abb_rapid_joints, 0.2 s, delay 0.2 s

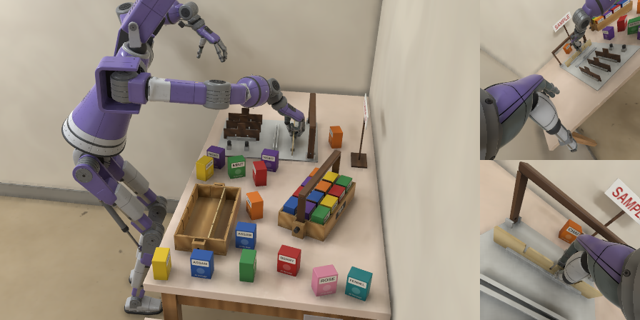R joints 112 10 -104 61 58 -61 74, 677 -20 45, -1 0 -100, 99 -15 0, 0, tips 13 42 124, 19 55 125, 3 56 126, -10 40 66. L joints 98 113 -59 131 106 -60 -2, 343 362 225, 0 0 -100, -92 39 0, 96, tips 15 12 123, 21 -106 124, 4 -106 125, -13 -107 122. Torso joints 433. Base. Camera 403 -1852 1064, 3 85 -53, 100 -3 0
T_ROB_R: MoveAbsJ [112.3,9.7,-104.5,61.1,57.9,-60.6,74.3], vmax, fine, tool0;
T_ROB_R: g_MoveTo 0.0;
T_ROB_R: Set_thumb [13.4,41.5,123.9];
T_ROB_R: Set_index [18.7,55.3,124.9];
T_ROB_R: Set_middle [2.8,56.0,125.6];
T_ROB_R: Set_ring [-10.2,40.3,65.8];
T_ROB_L: MoveAbsJ [98.3,112.5,-59.3,130.6,105.9,-59.8,-2.5], vmax, fine, tool0;
T_ROB_L: g_MoveTo 96.0;
T_ROB_L: Set_thumb [15.1,12.0,123.1];
T_ROB_L: Set_index [21.1,-105.7,124.2];
T_ROB_L: Set_middle [4.0,-106.2,125.3];
T_ROB_L: Set_ring [-12.5,-106.9,121.5];
Set_torso [433.5];
Set_base [0.0,0.0,0.0];

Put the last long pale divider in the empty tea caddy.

T_ROB_R: MoveAbsJ [116.6,12.6,-104.6,66.5,60.4,-63.2,74.5], vmax, fine, tool0;
T_ROB_R: Set_thumb [14.9,48.7,120.3];
T_ROB_R: Set_index [20.4,45.6,121.4];
T_ROB_R: Set_middle [4.5,52.6,124.6];
T_ROB_R: Set_ring [-10.0,40.3,65.2];
T_ROB_L: MoveAbsJ [98.3,112.6,-59.4,130.7,105.9,-59.7,-2.5], vmax, fine, tool0;
